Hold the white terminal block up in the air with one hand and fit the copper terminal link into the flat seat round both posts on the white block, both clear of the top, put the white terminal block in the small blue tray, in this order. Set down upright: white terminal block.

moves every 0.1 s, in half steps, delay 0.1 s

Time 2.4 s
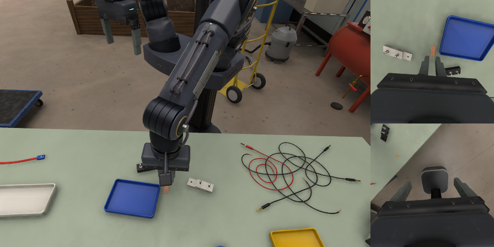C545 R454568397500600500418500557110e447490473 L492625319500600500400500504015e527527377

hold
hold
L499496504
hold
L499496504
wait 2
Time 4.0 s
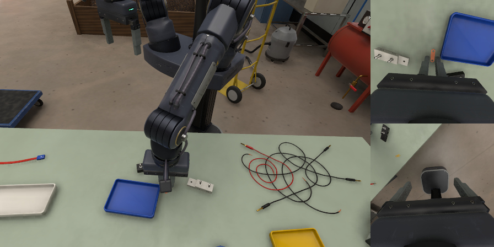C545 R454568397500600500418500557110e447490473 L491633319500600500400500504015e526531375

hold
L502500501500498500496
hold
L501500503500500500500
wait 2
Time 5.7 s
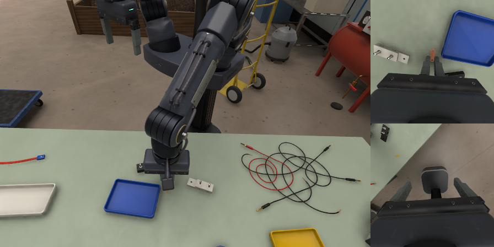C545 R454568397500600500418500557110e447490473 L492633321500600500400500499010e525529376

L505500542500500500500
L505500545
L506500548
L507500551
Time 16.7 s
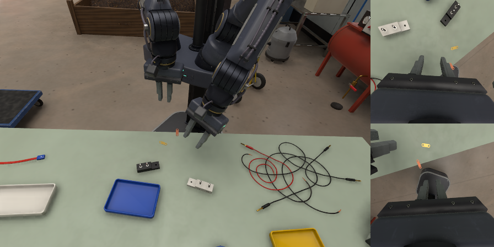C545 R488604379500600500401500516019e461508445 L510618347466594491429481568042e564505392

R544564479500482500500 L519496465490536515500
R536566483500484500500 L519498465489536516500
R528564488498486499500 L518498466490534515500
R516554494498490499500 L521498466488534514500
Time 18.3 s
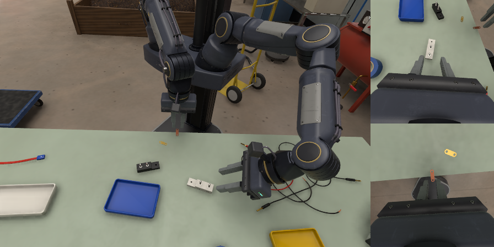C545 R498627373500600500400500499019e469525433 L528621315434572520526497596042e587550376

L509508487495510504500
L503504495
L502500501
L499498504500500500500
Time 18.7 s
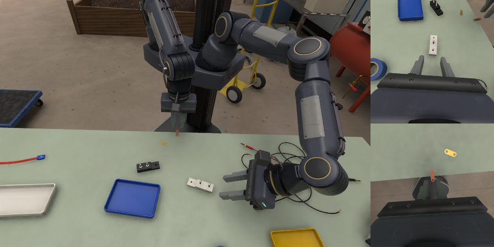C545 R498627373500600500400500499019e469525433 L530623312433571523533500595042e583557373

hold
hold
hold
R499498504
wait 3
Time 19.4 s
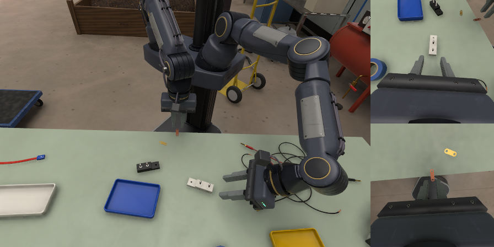C545 R498627374500600500400500499019e469525433 L530623313433571523533500594042e583557373

R499504504
R499512504
R497522505
R498526503
R498522503500498500500
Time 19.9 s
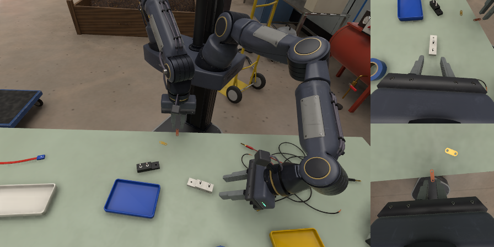C545 R498630374500600500400500499019e469526432 L530623313433571523533500594042e583557373

R501514503
hold
hold
R499498502
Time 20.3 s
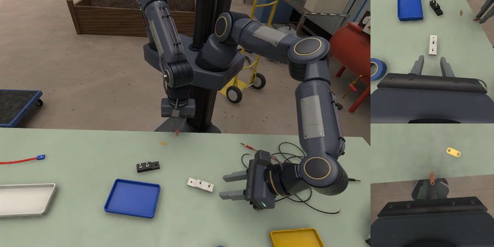C545 R498633374500600500400500499019e470528431 L530623313433571523533500595042e583557373

hold
R499498502499500502496
hold
R499498504500500500500
hold
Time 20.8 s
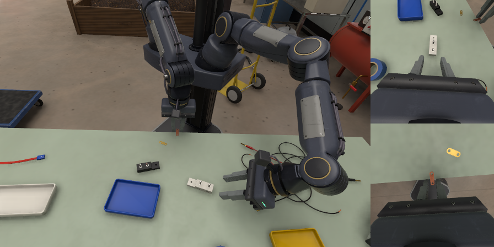C545 R498633374500600500400500499015e470528431 L530623313433571523533500594042e583557373

R499498502500500500496
hold
R501498503500500500497
hold
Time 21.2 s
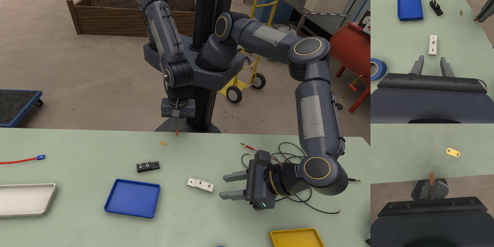C545 R498633374500600500400500499010e470528431 L530623313433571523533500594042e583557373

hold
hold
L494504505
L485512507
L475524512
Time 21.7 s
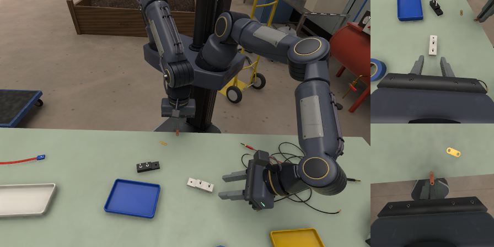C545 R498633374500600500400500499010e470528431 L529624313433571523533500594042e583558373

L468530515
L471526514
L482516509
L491508506
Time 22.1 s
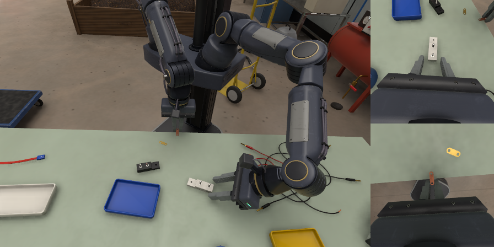C545 R498633374500600500400500499010e470528431 L523630315433570523533500594042e582559372

hold
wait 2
L499496502500500500460
L499496502500500500460
L501498503500500500460
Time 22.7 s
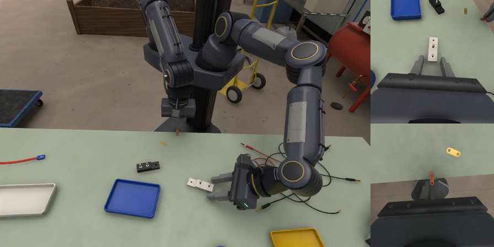C545 R498633374500600500400500499010e470528431 L523630315433571523533500595042e582560372

L501498503
L501498503500500500460
hold
hold
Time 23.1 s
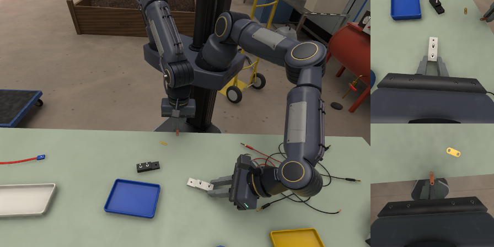C545 R498633374500600500400500499010e470528431 L523630315433570523533500595023e582560372

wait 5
R499490502 L498486503
R497478498 L498472503
R492458487498496499500 L497448505
R484444477500488500500 L493432510500502500500
R469428471500478500500 L472428530500512500500
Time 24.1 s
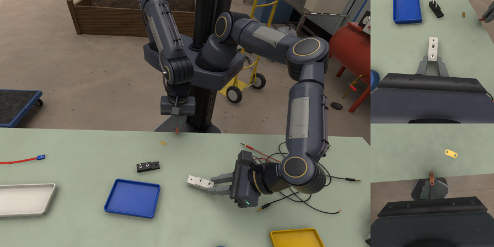C545 R497629373500600500400500498010e469526432 L522625315433570523533500595023e583556373

R457420471500470500500 L445438552500520500500
R448422477500464500500 L424458569500526500500
R448432484500462500500 L419476575500530500500
R447440488500464500500 L418486577500532500500
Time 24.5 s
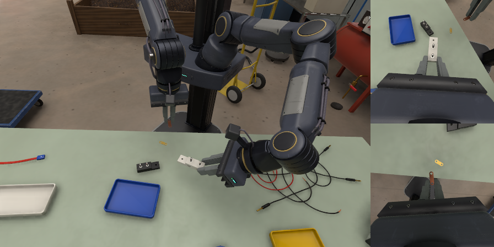C545 R489614367500600500403500478010e463523434 L513613324436571531544500590023e581546374

R447444495500464500500 L417488579500532500500e466492489
R448450498500464500500 L417488579500532500500e463498487
R455458498500464500500 L418488577500530500500
R474472489499468502500 L429490568500528500500
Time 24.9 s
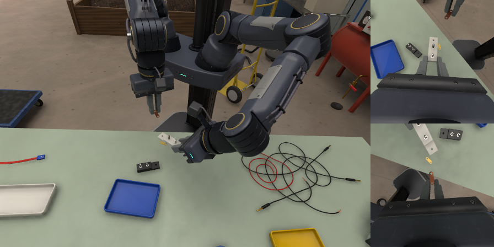C545 R478602365500600500412501453010e455520436 L496611340445571545563500578023e575544372

R492488483500474500500 L442492557500522500500
R508500481502482501500 L457492541502516501500
R510504485502490501500 L472494527500510500500
R509502494 L488496514
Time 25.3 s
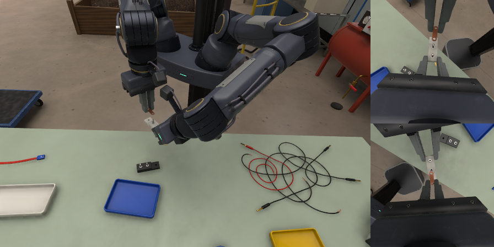C545 R475599361500600501423501437010e455522435 L483610352454571553575500566023e567543370

hold
hold
hold
R499510502497498501500
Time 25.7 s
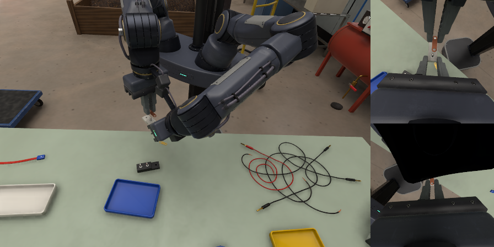C545 R476599360500600501424500435010e456524434 L482609353455571554576500564023e565543370

R499520502
R499524502
R499520502
R501514503
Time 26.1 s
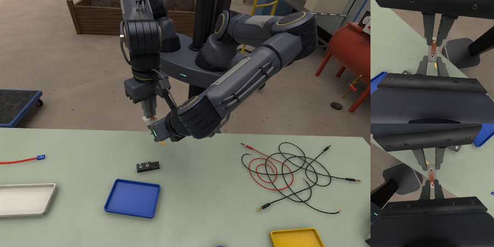C545 R476603360499600500424500435010e456524433 L482609353455571554576500565023e565543370

hold
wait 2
R499500502
R499502502
R499504502
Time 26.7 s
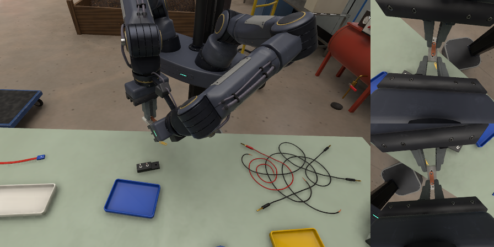C545 R476605360499600500424500435010e456525433 L482609353455571554576500565023e565543370

hold
R501502503
hold
R499500502
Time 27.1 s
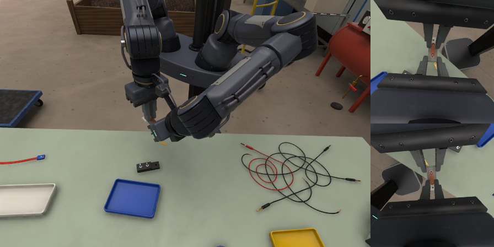C545 R476606359499600500424500435010e456526433 L482609353455571554576500565023e565543370

R498500503
R499500504
hold
R501498503
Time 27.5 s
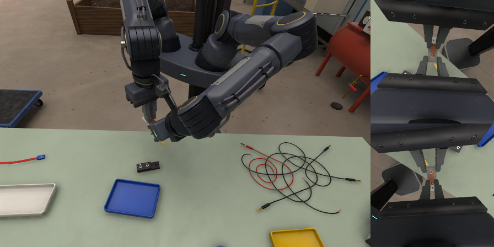C545 R476606360499600500424500435010e456526432 L482609353455571554576500565023e565543370

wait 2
R501504503
R501508503
R499510502
R499508502
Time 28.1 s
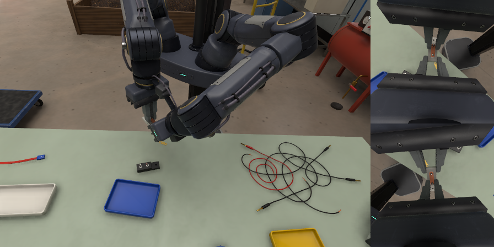C545 R476607359499600500424500435010e456526432 L482609353455571554576500564023e565543370

hold
hold
R499500504
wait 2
R499500502500500500514
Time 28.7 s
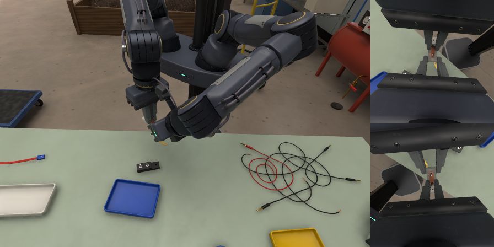C545 R476608359500600500424500435010e456527432 L482610353455571554576500565023e565543370

hold
hold
hold
L499498502501500503500
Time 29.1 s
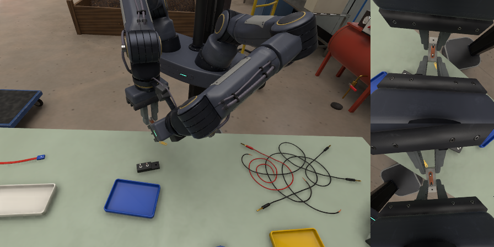C545 R476608359499600500424500435024e456527432 L482610353455571554577500564023e565543370

hold
hold
hold
R497490508
R494478513 L499496502
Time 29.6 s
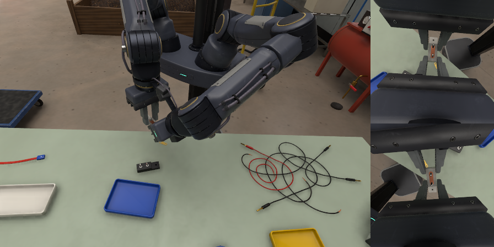C545 R476608359499600500424500435024e456527432 L482610353454571554577501564023e566543369

R485458519 L499498494500496500500
R475446529 L497500486500492500500
R466450542 L497502469500486500500
R462464549 L496502453500478500500
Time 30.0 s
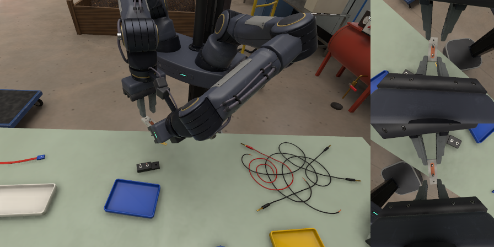C545 R474601363500600500424500435024e453521436 L481610352453570553575500566023e566543369

R467478541 L494504435500470500500
R476488527 L493504425500466500500
R490494515 L492506417500464500500
L493506415500462500500
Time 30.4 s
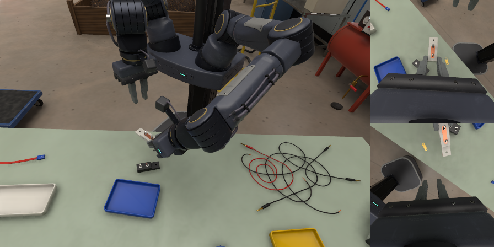C545 R467596370500600500424500435024e447513443 L480611339443570543561500579023e564546368

L494506416500462500500
L494506416498462499500
L492510419498464499500
L493520425500464500500
